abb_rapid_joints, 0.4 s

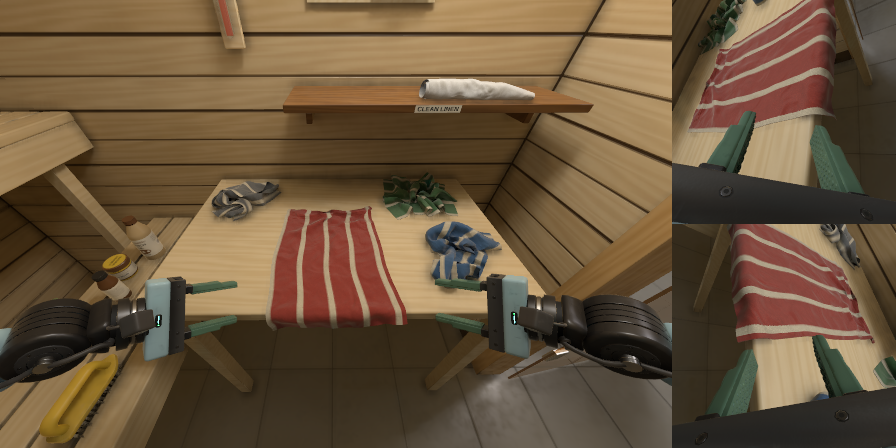R joints 83 83 -74 136 -104 17 -59, 431 -201 877, 49 72 -49, 70 0 71, 54. L joints 65 82 -56 136 -103 19 -62, 430 201 872, 49 -73 -48, -71 -1 -71, 54. Torso joints 356. Base. Head 0 42. Camera 215 0 1263, 74 0 -67, 0 -100 0
T_ROB_R: MoveAbsJ [82.5,82.9,-73.9,136.1,-104.5,17.4,-59.5], vmax, fine, tool0;
T_ROB_R: g_MoveTo 54.2;
T_ROB_L: MoveAbsJ [64.6,81.6,-56.1,135.6,-103.1,18.9,-62.3], vmax, fine, tool0;
T_ROB_L: g_MoveTo 54.0;
Set_torso [355.5];
Set_base [0.0,0.0,0.0];
Set_head [-0.1,42.0];

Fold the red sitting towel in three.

T_ROB_R: MoveAbsJ [66.3,83.1,-65.3,138.0,-149.7,11.0,-28.3], vmax, fine, tool0;
T_ROB_L: MoveAbsJ [50.6,81.3,-49.0,138.2,-140.5,12.4,-38.2], vmax, fine, tool0;
T_ROB_L: g_MoveTo 56.0;
Set_head [-0.2,41.9];
